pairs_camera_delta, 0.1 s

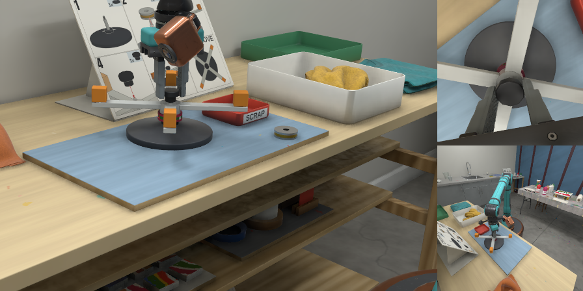R -92 -106 1325, -5 94 35, 88 -12 45, 34. Camera 466, 5 -94 -34

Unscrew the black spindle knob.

position x=+0 y=-1 z=+0 rotation rx=+1.6 ry=-29.5 rz=-10.9 grip=-11
